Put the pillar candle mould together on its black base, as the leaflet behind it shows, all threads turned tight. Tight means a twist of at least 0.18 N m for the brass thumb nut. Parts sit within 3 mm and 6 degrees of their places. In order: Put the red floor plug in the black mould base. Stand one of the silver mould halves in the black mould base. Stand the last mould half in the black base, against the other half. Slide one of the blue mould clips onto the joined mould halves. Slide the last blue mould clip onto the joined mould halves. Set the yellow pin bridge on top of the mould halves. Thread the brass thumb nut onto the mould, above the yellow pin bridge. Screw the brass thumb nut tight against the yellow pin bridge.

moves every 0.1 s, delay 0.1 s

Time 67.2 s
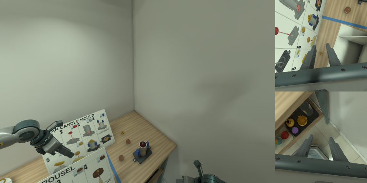C527 R569696306486593534596521483056e649620237 L398646322523596519587489451035e334564242

L430506470497482499500
L431507469498482500500
L430508468498482500500
L431509466499482501500
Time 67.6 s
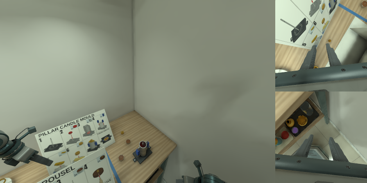C527 R569696306486593534596521483056e649620237 L370649311521596520595485474035e334558217

L432510466499483502500e507491459
L433511465500484502500e508493462
L433512465501484502500e508495467
L433513464501485503500e508495470
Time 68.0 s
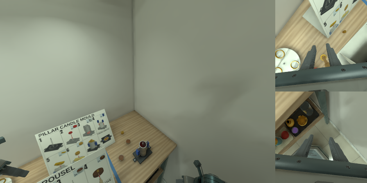C527 R569696306486593534596521483056e649620237 L346652299515596523599485495035e336555204

L434514463502487504500e508498472
L435515462502489504500e507501477
L435515461503492505500e507504478
L436516460503495505500e506506482
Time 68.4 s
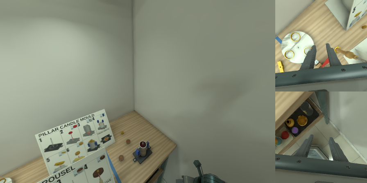C527 R569696306486593534596521483056e649620237 L326657289509596527599488509035e338555197

L437517460503497506500e505512484
L437518459503498506500e504516487
L438518458503499506500e503520489
Re500501499 L440519458502499505500e503524492
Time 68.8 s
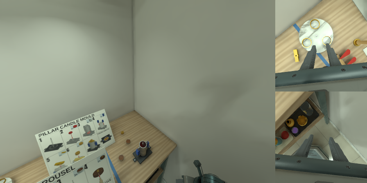C527 R569696306486593534596521483056e649620237 L303664275502595531599493513035e340559191

L444519459502499505500e501527497
L452517464502499504500e501527499
L462514470e501521502
L475509480e500515504
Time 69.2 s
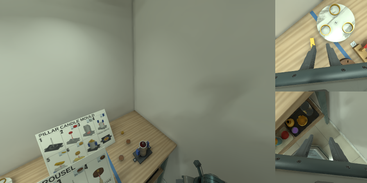C527 R570696306486593534596521483056e649620237 L281671260497594534599498514035e341570189

L486505489500500502500e500510502
Le500504501
L499500498
hold
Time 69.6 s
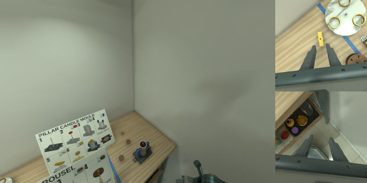C527 R570696306486593534596521483056e649620237 L276674256496594534599499514035e341572190

hold
hold
hold
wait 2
L502497500
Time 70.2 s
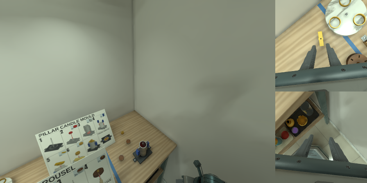C527 R570696306486593534596521483056e649621237 L276674256495594534599500514035e341572190

hold
L502498500
hold
hold
hold
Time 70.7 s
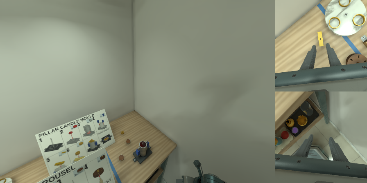C527 R570696306486593534596521483056e649621237 L276674256495594534599500514035e341572190

L501502500
L501507502
L500515505
L500521507
L499524509
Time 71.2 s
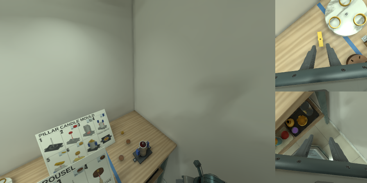C527 R569696306486593534596521483056e649621237 L276676257496594534599500514035e341574191

L499522508
L500517506
L500511504
hold
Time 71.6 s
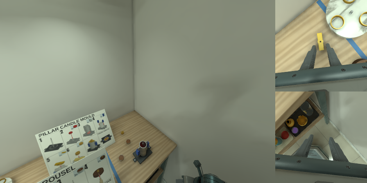C527 R570696306486593534596521483056e649620237 L276685260496594534599499514035e340579197

hold
L501499499
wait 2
L501499499500500500465
hold
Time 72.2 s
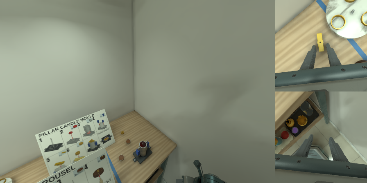C527 R570696306486593534596521483056e649620237 L275686261495594534599500514035e340580197

hold
hold
L501497499
L501494499
L502487500
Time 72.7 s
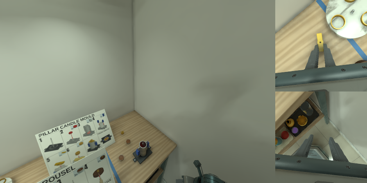C527 R570696306486593534596521483056e649621237 L276686261496594534599500514017e340579197

L503478501500501500500
L512468506499502500500e501478489
L524460514499504499500e501470488
L538457524499505499500e501467488
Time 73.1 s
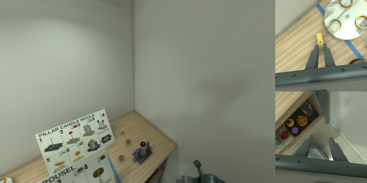C527 R570696306486593534596521483056e649620237 L278678262496594533599500513017e340575195

L549460531499506498500e501468491
L556466535498507497500e500473496
L560471537498508497500e500477502
L561475537498508496500e498483506
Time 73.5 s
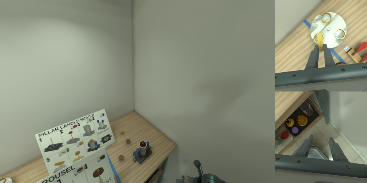C527 R569696306486593534596521482056e649621237 L294665273500595531600498505017e340563191

L563478537499508496500
L564479536499509496500
L565481535499510496500
L565483535499510496500e494497519
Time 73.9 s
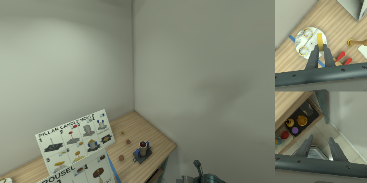C527 R569696306486593534596521483056e649621237 L316658286507596529600495495017e339557194

L566484535499510496500e494501520
L566484533499510496500e493503524
L567485533499510496500e492503528
L567484532499510496500e493504530
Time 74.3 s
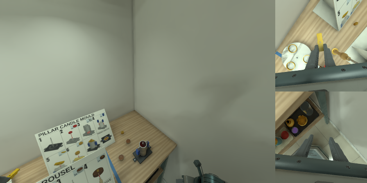C527 R569696306486593534596521482056e649621237 L339652298514596526598490483017e337556201

L568487531500511496500e492506533
L569488530500511497500e493509535
L569486530501511497500
L569489528500511497500
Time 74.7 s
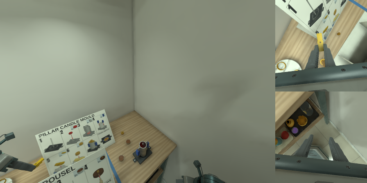C527 R569697306486593534596521483056e649621237 L362649309521595523595487471017e335559212

L569488528501511497500
L570489527501510498500
L570489526502510499500
L570490525502510500500
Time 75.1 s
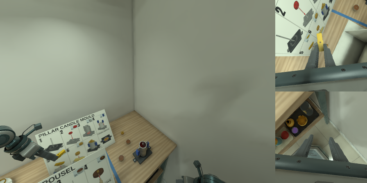C527 R569697306486593534596521483056e649621237 L389644320526594520589485458017e333562233

L570491524503510501500
L571491523503510501500
L571492522503510502500
L571492521503509502500
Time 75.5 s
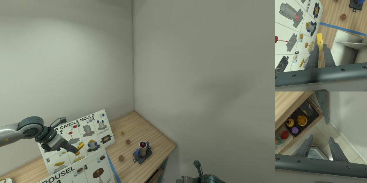C527 R569697306486593534596521483056e649621236 L414642328527594520584487447017e336566255

L572493520503509502500e526511574
L572494518503509501500e531507573
L573495517503509501500e537507573
L572496515503509502500e543507572
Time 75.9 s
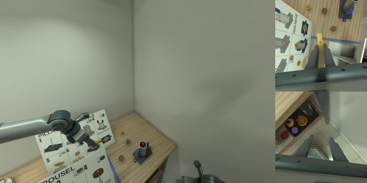C527 R569697306486593534596521483056e649621236 L439640335527594520578491438017e347569281

L573496514503509502500e548506570
L573498513503508502500e552507566
L573499512503508501500e556506561
L573501510502507501500e561507557
